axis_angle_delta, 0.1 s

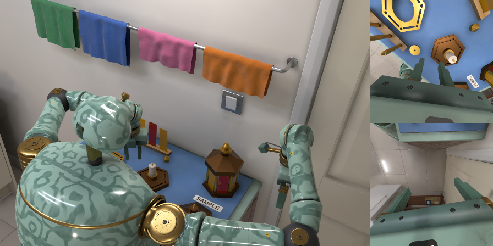R 410 -434 273, 0 -1 -100, 98 20 0, 110. L 395 135 149, 2 0 -100, 59 -81 1, 36. Base. Camera -446 -561 1119, 70 39 -60, 52 -86 4

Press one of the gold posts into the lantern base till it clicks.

right position: 0.0 0.0 0.0
left position: -3.3 4.0 1.1; rotation: 0.03 0.07 1.00 10.0; gripper: 3.2
base: 0.0 0.0 0.0
